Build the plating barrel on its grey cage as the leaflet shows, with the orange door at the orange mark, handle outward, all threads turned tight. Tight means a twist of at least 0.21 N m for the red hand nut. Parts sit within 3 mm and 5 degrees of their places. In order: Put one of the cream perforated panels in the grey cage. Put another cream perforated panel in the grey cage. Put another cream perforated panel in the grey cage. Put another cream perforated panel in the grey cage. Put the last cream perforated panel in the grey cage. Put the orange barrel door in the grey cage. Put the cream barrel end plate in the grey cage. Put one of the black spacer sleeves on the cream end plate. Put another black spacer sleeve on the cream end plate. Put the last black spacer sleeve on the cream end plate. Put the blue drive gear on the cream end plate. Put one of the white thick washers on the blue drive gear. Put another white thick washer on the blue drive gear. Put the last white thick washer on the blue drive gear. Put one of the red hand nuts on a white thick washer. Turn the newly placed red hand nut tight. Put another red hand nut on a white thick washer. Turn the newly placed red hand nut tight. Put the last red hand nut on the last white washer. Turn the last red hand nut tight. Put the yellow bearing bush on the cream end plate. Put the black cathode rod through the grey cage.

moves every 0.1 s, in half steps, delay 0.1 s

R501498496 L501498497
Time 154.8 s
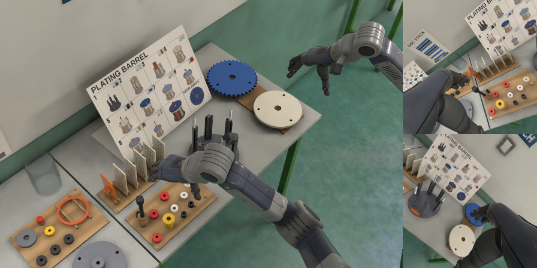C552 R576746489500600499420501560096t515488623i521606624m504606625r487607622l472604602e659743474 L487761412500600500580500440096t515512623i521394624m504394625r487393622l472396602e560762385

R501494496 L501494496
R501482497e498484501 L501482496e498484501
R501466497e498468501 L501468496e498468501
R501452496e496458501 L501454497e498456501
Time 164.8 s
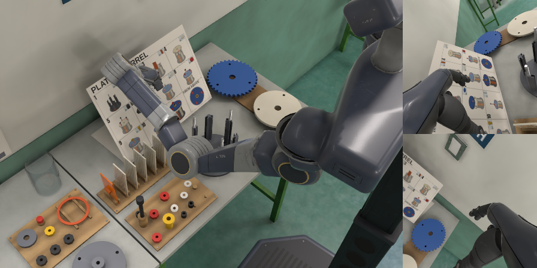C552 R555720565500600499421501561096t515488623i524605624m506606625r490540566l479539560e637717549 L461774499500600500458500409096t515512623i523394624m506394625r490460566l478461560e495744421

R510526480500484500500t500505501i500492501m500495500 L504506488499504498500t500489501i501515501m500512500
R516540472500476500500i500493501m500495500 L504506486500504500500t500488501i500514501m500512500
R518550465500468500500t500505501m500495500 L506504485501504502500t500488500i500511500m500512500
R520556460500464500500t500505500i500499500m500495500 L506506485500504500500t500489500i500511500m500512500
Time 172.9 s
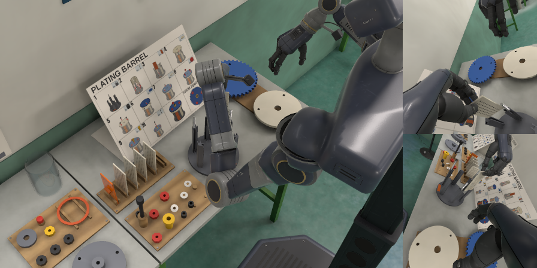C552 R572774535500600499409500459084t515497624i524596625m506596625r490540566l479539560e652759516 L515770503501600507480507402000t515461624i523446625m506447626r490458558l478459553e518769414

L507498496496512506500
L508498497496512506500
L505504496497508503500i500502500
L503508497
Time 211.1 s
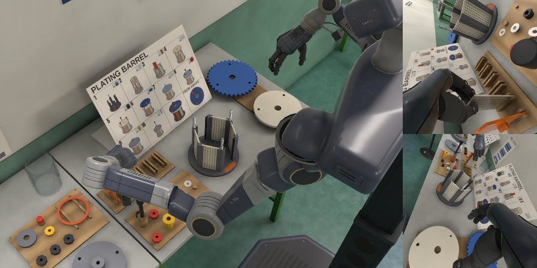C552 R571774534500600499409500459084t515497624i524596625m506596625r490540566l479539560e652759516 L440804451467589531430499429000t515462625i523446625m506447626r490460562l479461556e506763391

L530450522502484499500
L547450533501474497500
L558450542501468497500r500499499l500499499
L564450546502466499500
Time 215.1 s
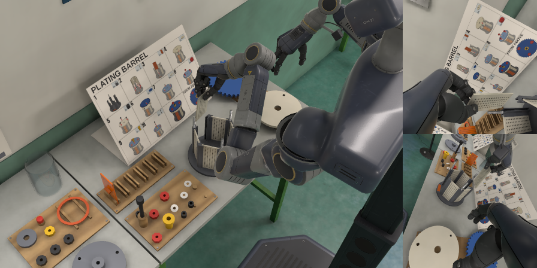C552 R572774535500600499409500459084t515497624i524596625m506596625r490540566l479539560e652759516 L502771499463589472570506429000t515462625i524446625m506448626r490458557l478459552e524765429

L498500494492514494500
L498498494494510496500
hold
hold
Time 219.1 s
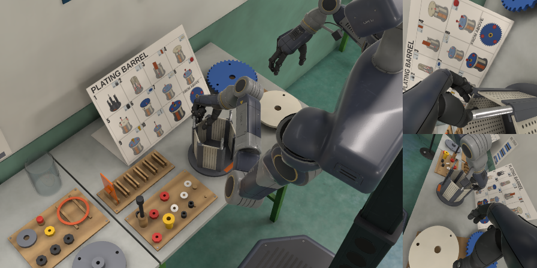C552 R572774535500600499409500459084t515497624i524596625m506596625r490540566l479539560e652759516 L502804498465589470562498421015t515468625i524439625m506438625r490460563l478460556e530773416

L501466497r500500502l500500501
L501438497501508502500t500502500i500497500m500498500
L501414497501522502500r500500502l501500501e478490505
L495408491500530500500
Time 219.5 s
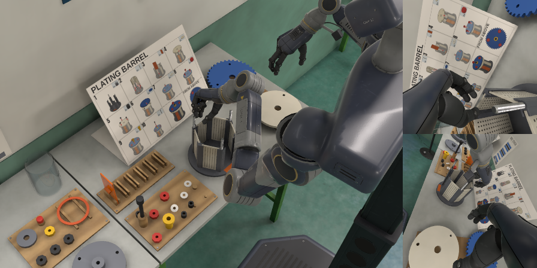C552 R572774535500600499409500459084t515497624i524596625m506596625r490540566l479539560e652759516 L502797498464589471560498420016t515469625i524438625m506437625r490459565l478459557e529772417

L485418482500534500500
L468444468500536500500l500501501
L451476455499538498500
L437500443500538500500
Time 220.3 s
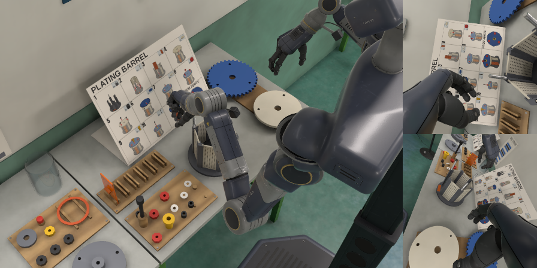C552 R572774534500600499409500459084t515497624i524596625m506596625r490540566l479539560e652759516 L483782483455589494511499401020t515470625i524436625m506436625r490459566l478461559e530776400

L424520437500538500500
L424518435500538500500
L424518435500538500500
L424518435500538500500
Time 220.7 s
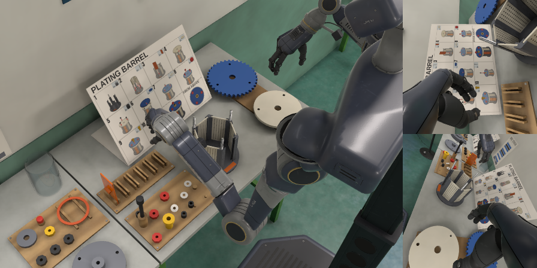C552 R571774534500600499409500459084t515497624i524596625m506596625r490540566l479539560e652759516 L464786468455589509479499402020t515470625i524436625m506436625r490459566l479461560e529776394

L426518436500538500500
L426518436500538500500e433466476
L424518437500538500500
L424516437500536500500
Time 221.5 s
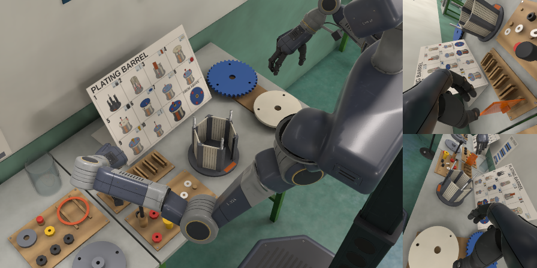C552 R571774534500600499409500459084t515497624i524596625m506596625r490540566l479539560e652759516 L434794443467589531432500426020t515470625i524436625m506436625r490459566l479461560e502759387

L493500492
hold
hold
hold
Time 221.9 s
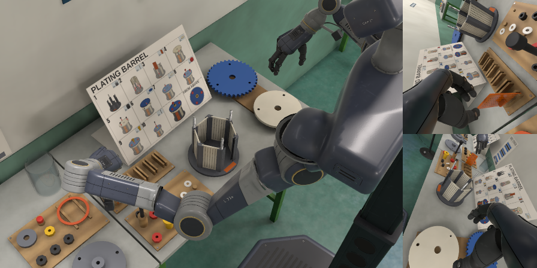C552 R571774534500600499409500459084t515497624i524596625m506596625r490540566l479539560e652759516 L432795442468589532430500429020t515470625i524436625m506436625r490459566l479461560e498756387

L501500497
L501502497
L502512499
L504524499
L504532499
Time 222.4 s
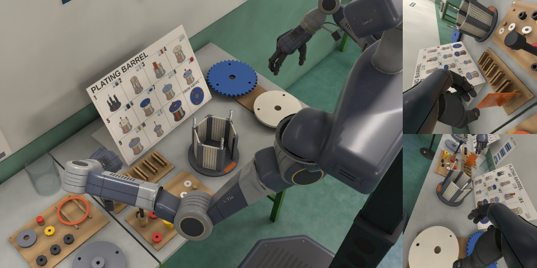C552 R571774534500600499409500459084t515497624i524596625m506596625r490540566l479539560e652759516 L431796442468589532430500429020t515470625i524436625m506436625r490459566l479461560e498756387

L504534499t500495500i500505500m500504500
L502530499t500494500
L502522499t500494500i500506500m500505500
L502510499t500494500i500506500m500505500
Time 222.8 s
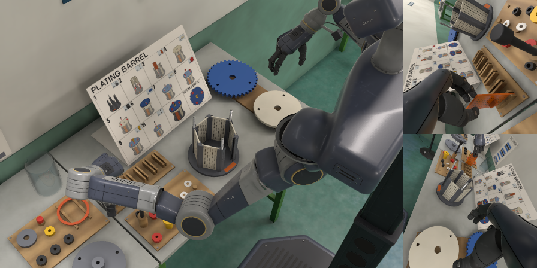C552 R571774534500600499409500459084t515497624i524596625m506596625r490540566l479539560e652759516 L432803442468589532430500429013t515467625i524439626m506439625r490459566l479461560e499757388

Lt500495500i500506500m500505500
Lt500495500i500506500m500505500
Lt500494500i499506500m500505500
Lt500499499i499501499m500505500
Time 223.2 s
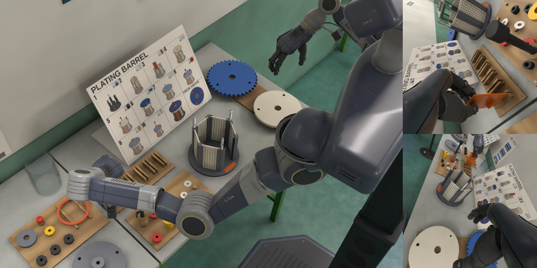C552 R571774534500600499409500459084t515497624i524596625m506596625r490540566l479539560e652759516 L432805442468589532430500429002t515462625i525445626m506444625r490459566l479461560e499757388

Lt500494498i499504498m500501499
L502490499t501489496i499505498m500502498r500500497l500499498
L502470499t501488496m500501498l501500497
L513456502500496500500r500500497l501500497
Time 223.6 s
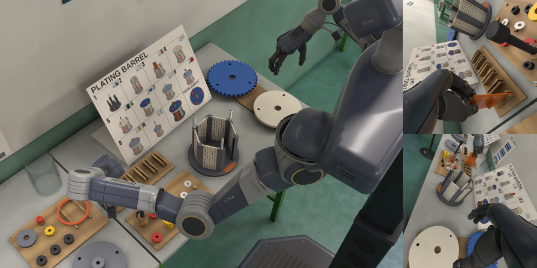C552 R571774534500600499409500459084t515497624i524596625m506596625r490540566l479539560e652759516 L432804442468589532430500429001t515461625i524446626m506446625r490459566l479461559e499757388

L535452510500488500500t500491497i498506498r500500497l501500497
L557454519500478500500
L577454529502470499500m500505498r500500497l500500498
L587452532504466499500r500500497l500500498
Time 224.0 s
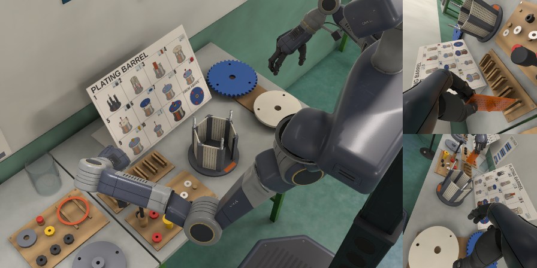C552 R571774534500600499409500459084t515497624i524596625m506596625r490540566l479539560e652759516 L438794444465589528437500423000t515460625i524446626m506444625r490460562l479461555e506763386

L587450534502466499500e573542503
L587452534502464499500e567534505
L587452534504464499500t501491497i499505498r500499498l500499499
L587452534504466499500
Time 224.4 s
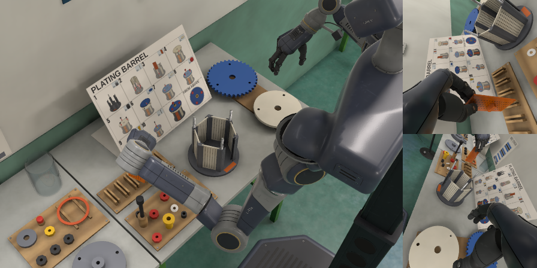C552 R572774534500600499409500459084t515497624i524596625m506596625r490540566l479539560e652759516 L454785451459589521456501410000t515460625i524446626m506445625r490460559l479461554e523773387

L587452534502466499500
L589452534502464499500r500498499l500499499
L587452532502464499500
L587454532504466499500
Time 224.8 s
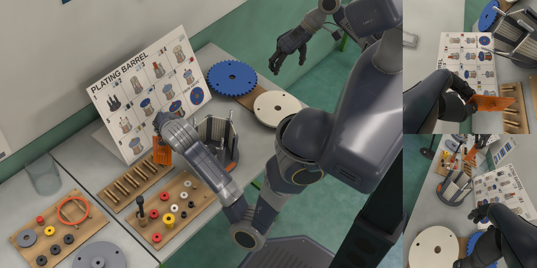C552 R571774534500600499409500459084t515497624i524596625m506596625r490540566l479539560e652759516 L476774459455589510485503401000t515460625i524446626m506445625r490459558l478459552e535778391

L587454532504464499500
L587454532502464499500
L585454533500464500500
L578456531502466499500
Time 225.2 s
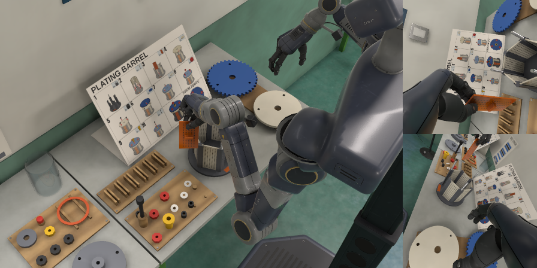C552 R572774534500600499409500459084t515497624i524596625m506596625r490540566l479539560e652759516 L495764466454589499512505401000t515460625i524446626m506445625r490457557l478459552e534778395

L568462528502470499500t502491498
L563466523502474499500e469472584
L551472519504478501500e526490578
L535484511502484499500e578512556
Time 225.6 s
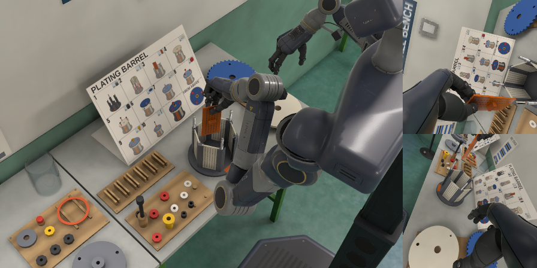C552 R571774535500600499409500459084t515497624i524596625m506596625r490540566l479539560e652759516 L510755473455589490534506406000t515460625i524446626m506445625r490457557l478459552e523772411

L527498506500488500500e585516535
L525500504498488501500e569510523
L521498506500488500500e556502522
L521500508501488502500e552500516
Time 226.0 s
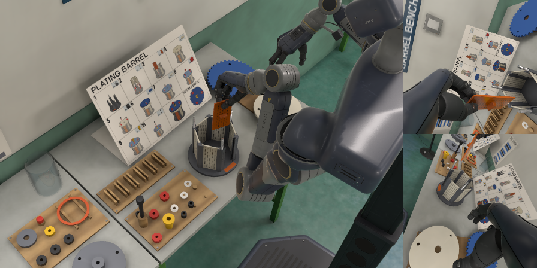C552 R572774535500600499409500459084t515497624i524596625m506596625r490540566l479539560e652759516 L517753475457589485545507411000t515460625i524446626m506445625r490457557l478459552e539774421

L528516510501480502500e546504506
L535534510503470501500e537506496
L526554508503468501500e525510479
L514570504501470502500
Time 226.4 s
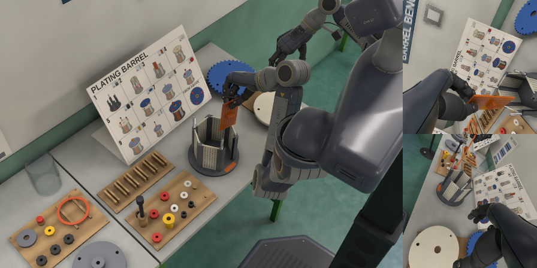C552 R571774535500600499409500459084t515497624i524596625m506596625r490540566l479539560e652759516 L522756477458589480555508417000t515460625i524446626m506445625r490457557l478459552e549774422

L504564499501476502500
L501546497503484501500
L499524498
L501508497
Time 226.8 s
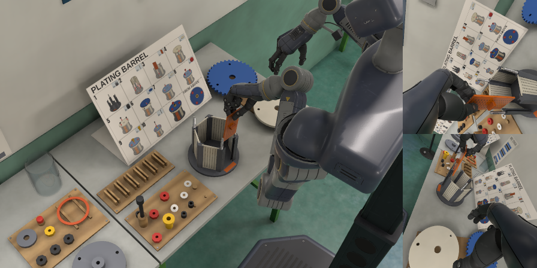C552 R572774534500600499409500459084t515497624i524596625m506596625r490540566l479539560e652759516 L524770478462588473572510431000t515460625i524446626m506445625r490457557l478459552e551777416

hold
L501498497
L499498498499500498500
L496502495496496495500
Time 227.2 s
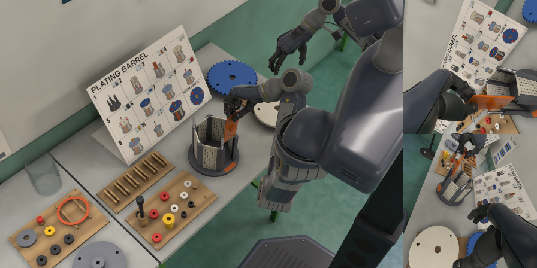C552 R572774535500600499409500459084t515497624i524596625m506596625r490540566l479539560e652759516 L525771478462589473572510432000t515460625i524446626m506445625r490457557l478459552e551777415

L495508491496494493500
L497510492496496495500
L498510494499498496500
L499510496
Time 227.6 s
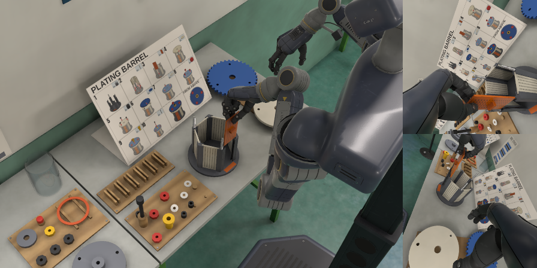C552 R572774535500600499409500459084t515497624i524596625m506596625r490540566l479539560e652759516 L524773477467589469574505433000t515460625i524446626m506445625r490457557l478459552e551777416

L501510496
hold
hold
hold
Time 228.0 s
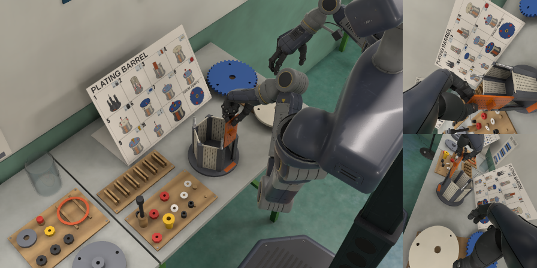C552 R572774535500600499409500459084t515497624i524596625m506596625r490540566l479539560e652759516 L524775477468589469575504434000t515460625i524446626m506445625r490457557l478459552e551777415

L499520498
L499542498
L499558496
L501566496
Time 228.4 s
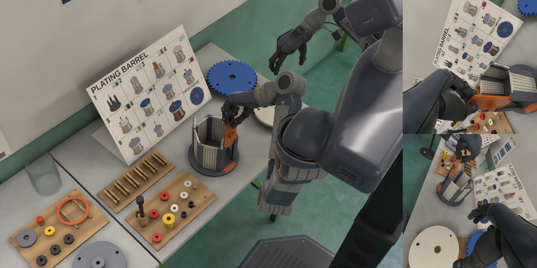C552 R572774535500600499409500459084t515497624i524596625m506596625r490540566l479539560e652759516 L524779477468589469575504434000t515460625i524446626m506445625r490457557l478459552e551778412

L501572497
L501570497
L501562497
L501552497
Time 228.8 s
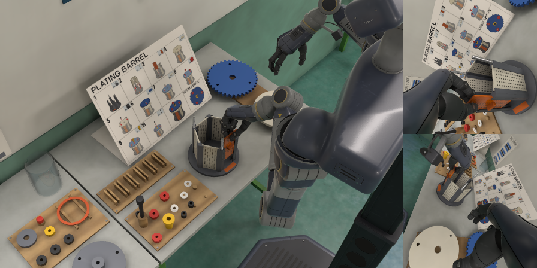C552 R572774534500600499409500459084t515497624i524596625m506596625r490540566l479539560e652759516 L524795477468589469575504434000t515460625i524446626m506445625r490457557l478459552e551779404

L501536497
L501520497
L501508497
hold
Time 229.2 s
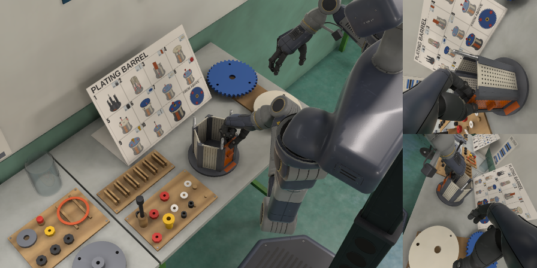C552 R572774535500600499409500459084t515497624i524596625m506596625r490540566l479539560e652759516 L524803477467589469575504434000t515460625i524446626m506445625r490457557l478459552e551780400

L499500498499500498500
hold
L501498497
Lt502493498i499503499m499503498
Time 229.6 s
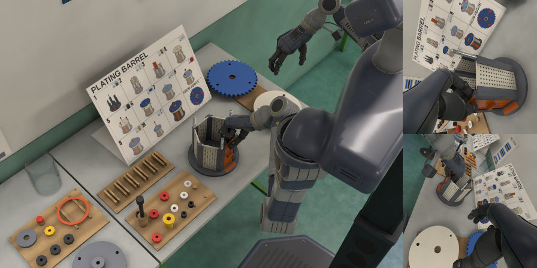C552 R572774535500600499409500459084t515497624i524596625m506596625r490540566l479539560e652759516 L524804477468589469575503434000t515460625i524446626m506445625r490457557l478459552e551780400

Lt501498499i500501499m500501499
Lt500501500i500499500m500499500
Lt500502500i500498500m500498500
Lt500503500i500497500m500497500
Lt500504500i500496500m500496500
Lt500507500i500494500m500495500r500500503l500500502
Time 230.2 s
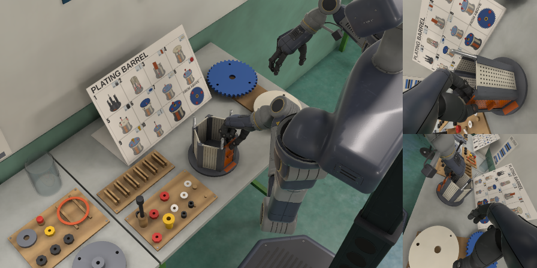C552 R572774535500600499409500459084t515497624i524596625m506596625r490540566l479539560e652759516 L524804477468590469575503434004t515462625i524444626m506443625r490457557l478459552e551780400

Lm500497500r500502506l500501503
Lt500503499r500501504
Lr499500503l501502504
Lr500500502
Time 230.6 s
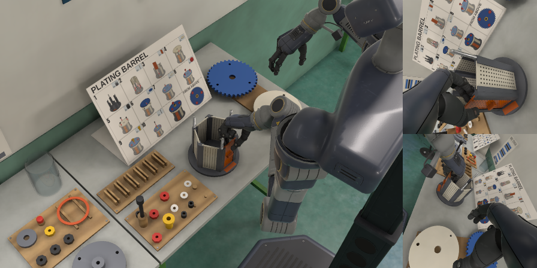C552 R572774535500600499409500459084t515497624i524596625m506596625r490540566l479539560e652759516 L524804477468590469575503434016t515469625i524438626m506438625r490459562l478460555e551780400

Lr500500502l501501503
R501500496 L499496498r500500502
R498510494500494500500 L499480498r500500502l500500502
R496524489500486500500 L501458497502502499500r500501501
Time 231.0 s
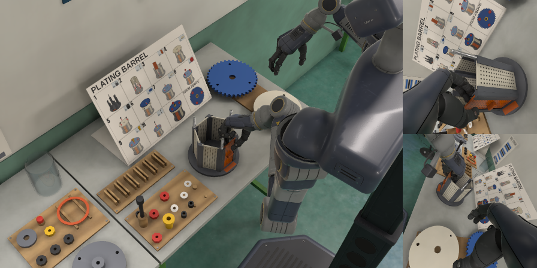C552 R572774534500600499409500459084t515497624i524596625m506596625r490540566l479539560e652759516 L524803477468589469575503434016t515469624i524438626m506438625r490458564l479461558e551780400

R492542484500478500500 L501436496505512496500r500501501
R492554482500470500500 L500424494506524492500
R491558478500468500500 L496422489507530489500
R491560478502466499500 L491428484509530489500
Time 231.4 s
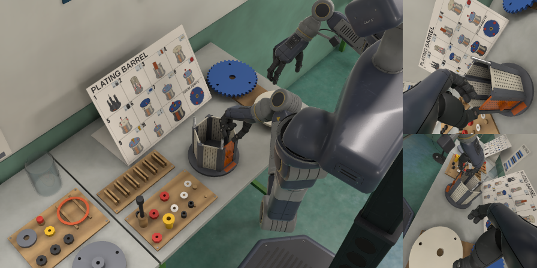C552 R570783532500600499417500445084t515497624i524596625m506596625r490540566l479539560e650761514 L524791477469591474568503427016t515469624i524438626m506438625r490459566l479461559e551780401

R491562478502466499500 L483444474508530487500
R491562478500466500500e487502506 L475464464506532487500
R491562478501466502500e486502509 L465482453506532487500
R491562478501466502500e482502510 L460496442506532485500
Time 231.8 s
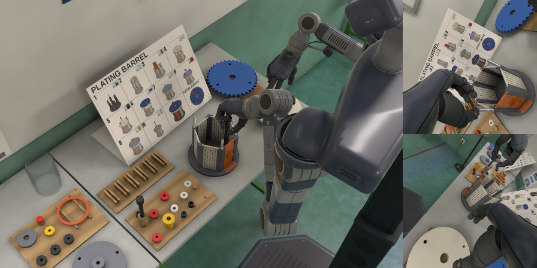C552 R568795528501600499431500428084t515497624i524596625m506596625r490540566l479539560e647763515 L521779474472595485552502415016t515469624i524438626m506438625r490459566l479461559e552780398

R491562480500468500500e480502511 L455504435504532486500
R493560485500472500500e480502511 L453508435504532486500
R497550491500480500500 L453508435504532486500
R501536496500486500500 L454508437501532485500
